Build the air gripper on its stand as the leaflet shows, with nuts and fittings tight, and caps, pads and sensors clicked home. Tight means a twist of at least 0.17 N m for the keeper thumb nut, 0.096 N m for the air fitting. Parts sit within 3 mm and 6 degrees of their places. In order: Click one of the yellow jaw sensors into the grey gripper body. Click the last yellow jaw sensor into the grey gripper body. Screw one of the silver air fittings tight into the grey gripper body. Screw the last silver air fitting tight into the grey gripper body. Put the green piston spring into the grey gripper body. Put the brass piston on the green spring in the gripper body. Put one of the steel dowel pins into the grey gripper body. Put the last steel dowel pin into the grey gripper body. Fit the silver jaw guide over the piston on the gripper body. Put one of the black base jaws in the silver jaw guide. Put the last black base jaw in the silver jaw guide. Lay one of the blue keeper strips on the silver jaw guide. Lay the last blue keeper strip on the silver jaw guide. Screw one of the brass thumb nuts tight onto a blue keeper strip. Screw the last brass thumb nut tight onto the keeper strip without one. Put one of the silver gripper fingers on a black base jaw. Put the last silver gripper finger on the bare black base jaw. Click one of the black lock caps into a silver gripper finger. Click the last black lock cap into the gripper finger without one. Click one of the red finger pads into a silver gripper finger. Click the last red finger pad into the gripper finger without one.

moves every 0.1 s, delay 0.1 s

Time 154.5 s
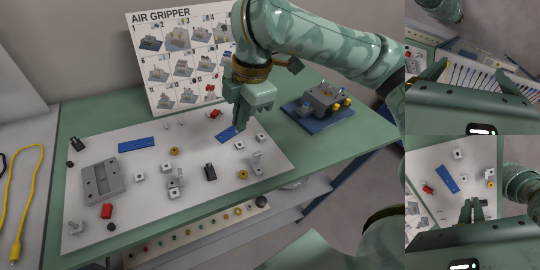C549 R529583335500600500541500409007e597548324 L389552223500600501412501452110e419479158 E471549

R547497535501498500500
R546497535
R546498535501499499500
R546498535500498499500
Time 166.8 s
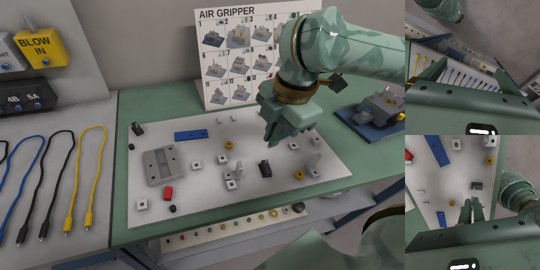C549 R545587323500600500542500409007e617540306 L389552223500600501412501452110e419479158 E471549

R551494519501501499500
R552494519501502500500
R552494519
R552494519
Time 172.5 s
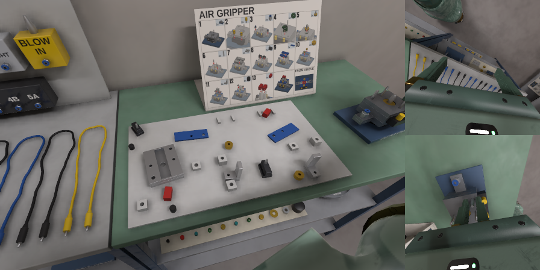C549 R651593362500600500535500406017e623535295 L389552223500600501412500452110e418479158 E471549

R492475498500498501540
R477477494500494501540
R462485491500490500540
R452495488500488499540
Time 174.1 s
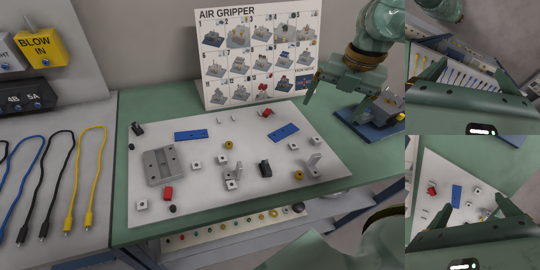C549 R575587345501600500586499448100e624533294 L389552223500600501412500452110e419479158 E471549

R445503487500486501500
R445503487500486500500
R445503487499486500500
R445503487499486501500e465520538
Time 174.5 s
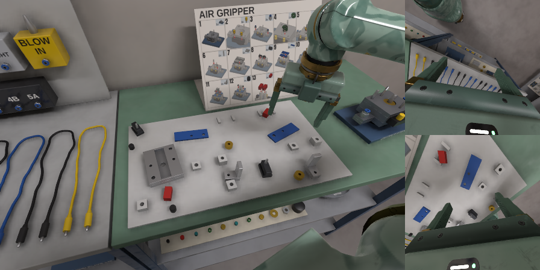C549 R551588340501600500594499467100e614543310 L389552223500600501412500452110e419479159 E471549

R445503487500486501500e461515536
R446502487500486500500
R446503487500486500500
R446503487500486500500
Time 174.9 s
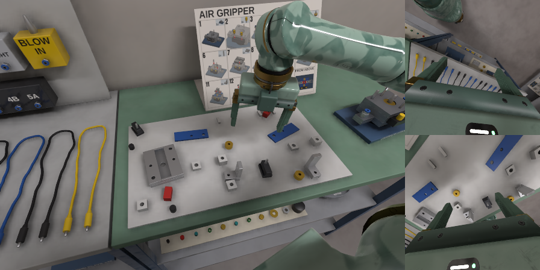C549 R528590334501600500599499487100e595549325 L389552223500600501412500452110e419479159 E471549

R446503487500486501500
R446503487500487501500
R446503487500487501500
R446502487500486501500
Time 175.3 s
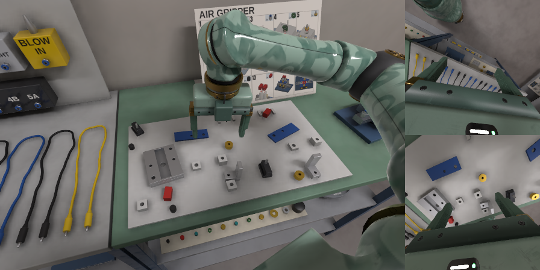C549 R504591329501600500600499508100e572552334 L389552223500600501412500452110e419479158 E471549

R446503487500486501500e443510506
R447505488501487501500e445511501
R456511489500489501500e455514496
R468519493500492501500e469520493
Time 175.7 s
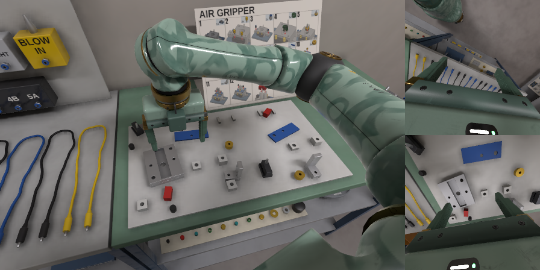C549 R482593323501600500596499527100e549556335 L389552223500600501412500452110e419479158 E471549

R481525496500495501500e483524491
R491525499e494523492
R498518500e500517494
R501509500
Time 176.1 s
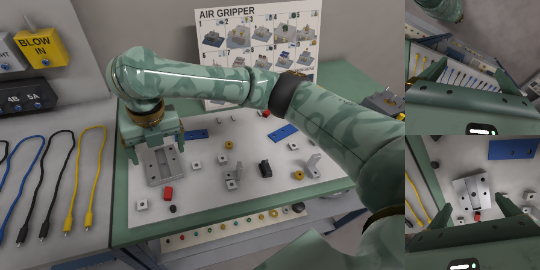C549 R474603322500600500594500534100e544565332 L389552223500600501412500452110e419479158 E471549

hold
R501500500
hold
hold
R502509500500499500500
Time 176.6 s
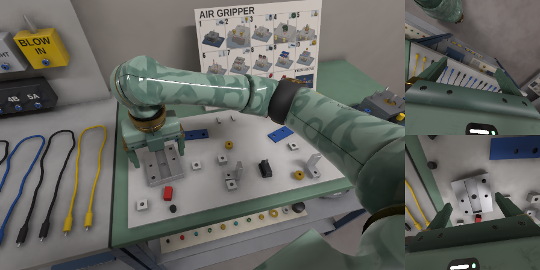C549 R474604322500600500594500533100e544565331 L389552223500600501412500452110e419479158 E471549

R504517500
R503518500
R501515500
R500508500
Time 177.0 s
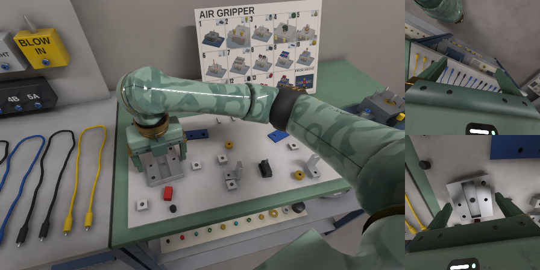C549 R475611322500600500594500534100e546571329 L389552223500600501412500452110e419479158 E471549

hold
hold
R501500500500500500460
R501500500500500500460
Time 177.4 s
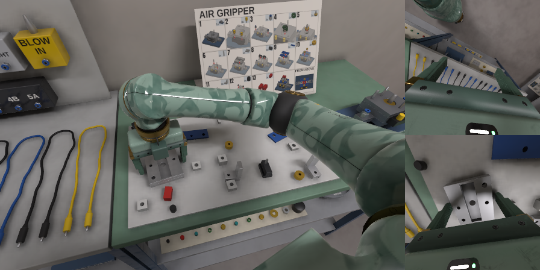C549 R475612322500600500594500534097e546571329 L389552223500600501412500452110e419479158 E471549

R500500500500500500460
R500500500500500500490
R501498500500500500490
R502487500500500500490
R505474501500501500500
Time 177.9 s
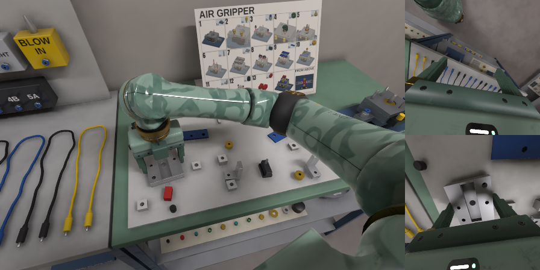C549 R476610322500600500594500534084e546570330 L389552223500600501412500452110e419479158 E471549

R514466503500504500500
R525466506500507500500
R538473510500510500500e537478508
R548482512500513500500e548486502
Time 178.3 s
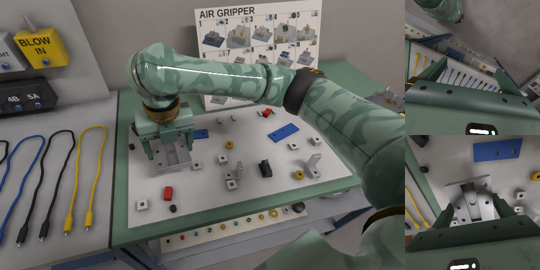C549 R486598325499600500597500525084e556559334 L389552223500600501412501452110e419479158 E471549

R554489513500514500500
R554491514499515499500
R554491514499515499500
R554491515500515499500
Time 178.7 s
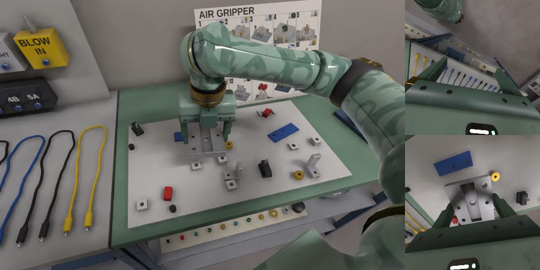C549 R508594331499600500600501504084e579554331 L389552223500600501412501452110e419479158 E471549

R555491515500515500500
R555491514500515500500
R555491514500515500500
R554491514500515499500
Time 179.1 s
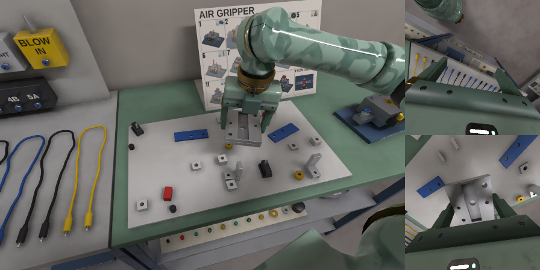C549 R531591337499600500598501482084e601548321 L389552223500600501412501452110e418479158 E471549

R554490515500514499500
R554491515500514500500
R554491515500515500500
R554491514500515500500
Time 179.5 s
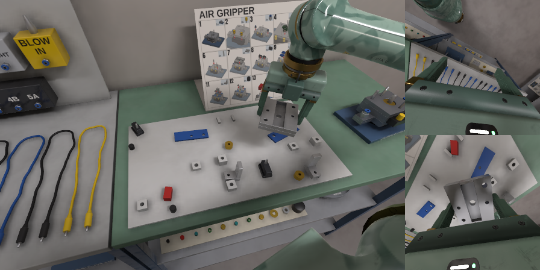C549 R554587343499600500592501461084e616540306 L389552223500600501412501452110e418479158 E471549

R554490514500514500500
R554490514500514499500
R554491514500515499500
R553491514500515500500
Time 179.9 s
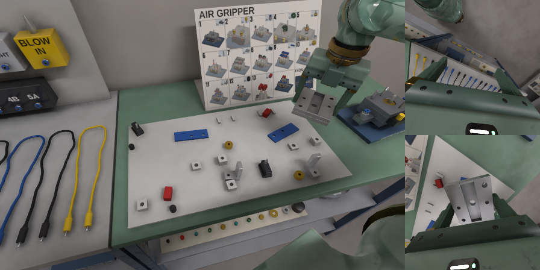C549 R578584350500600500582500442084e624532294 L389552223500600501412501452110e418479158 E471549

R554490515500515500500
R554491514501515499500
R553491514501514499500
R553491514500514500500e502501495
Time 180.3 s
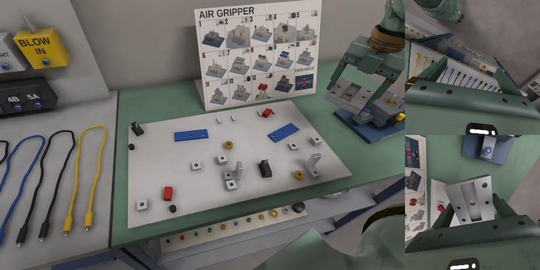C549 R601580356500600500567500426084e626529288 L389552223500600501412500452110e418479158 E471549

R554491515500515500500
R553491515500515499500
R553491515500515499500
R552492514500514499500
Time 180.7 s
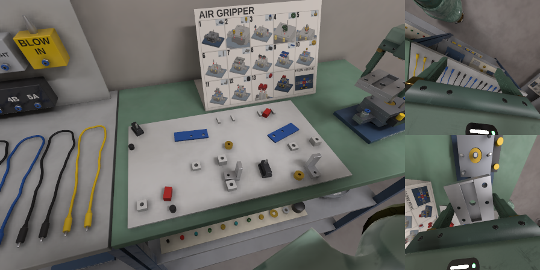C549 R624577362499600500549500413084e625530290 L389552223500600501412501452110e418479158 E471549

R545499512501512499500
R536508510501510499500
R521514506500506499500
R507516503
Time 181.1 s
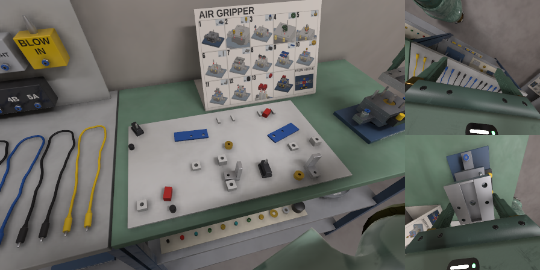C549 R640579366499600500536500407084e623533296 L389552223500600501412500452110e418479158 E471549

R500510501
R499503500
hold
hold
hold
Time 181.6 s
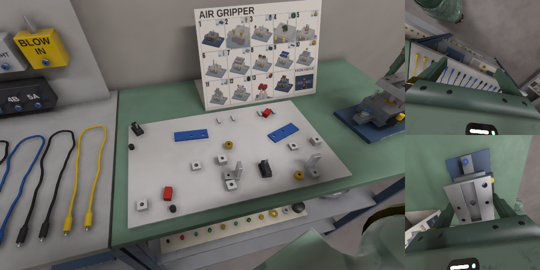C549 R640583366500600500536500407084e623534296 L389552223500600501412500452110e418479158 E471549

hold
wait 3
R500503498500501500500
R500507498
R501507498
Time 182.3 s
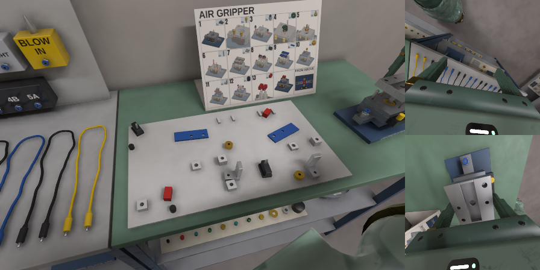C549 R640585366500600500535500406084e623534296 L389552223500600501412500452110e418479158 E471549

R500505499
R500504499
R500503499
hold
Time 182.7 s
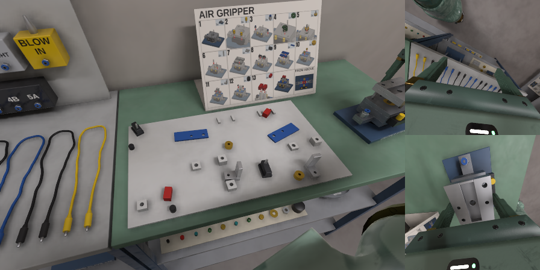C549 R640587366500600500535500406084e623534296 L389552223500600501412500452110e418479158 E471549

R500499499
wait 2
R500504500
R500509500
R500511499
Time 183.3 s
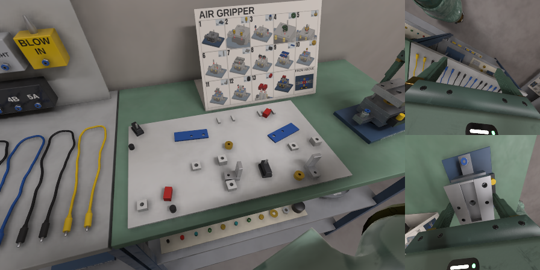C549 R640590366500600500535500406084e623534296 L389552223500600501412500452110e418479158 E471549

R500510499
R500508499
R500506499
R500503499
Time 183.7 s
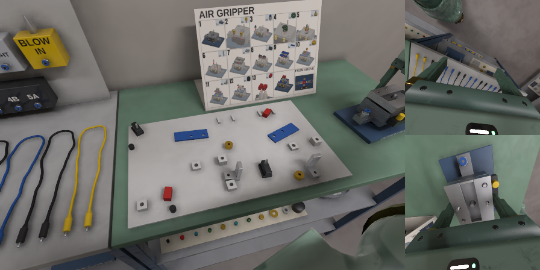C549 R640594366500600500535500406084e623534296 L389552223500600501412500452110e418479158 E471549

hold
hold
R500500500
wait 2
R500500499501500500510
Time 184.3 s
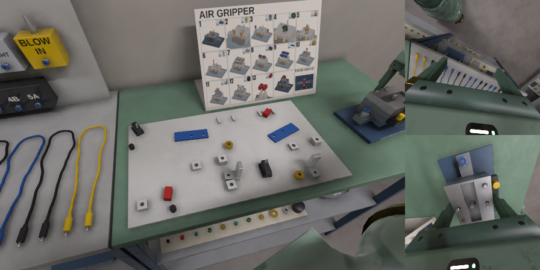C549 R640594366500600499535499406084e623534296 L389552223500600501412500452110e419479159 E471549

R500500499501500500509
hold
hold
R499497500
